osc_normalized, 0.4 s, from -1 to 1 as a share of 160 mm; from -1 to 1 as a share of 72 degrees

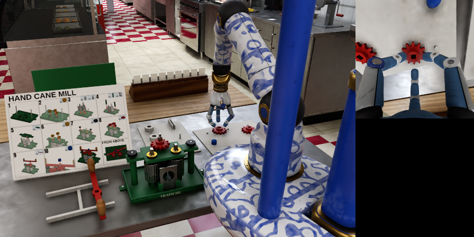R 521 -201 53, 0 -1 -100, 90 44 0, 38, tips 0 -28 147, 23 13 146, -23 14 146. Base. Camera -417 630 689, 75 -49 -44, -55 -83 -1

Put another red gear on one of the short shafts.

[-0.018, -0.007, -0.093, 0.000, 0.000, 0.000, 0.55, 0.000, 0.033, -0.001, -0.021, -0.013, -0.001, 0.020, -0.016, -0.001, 0.000, 0.000, 0.000]
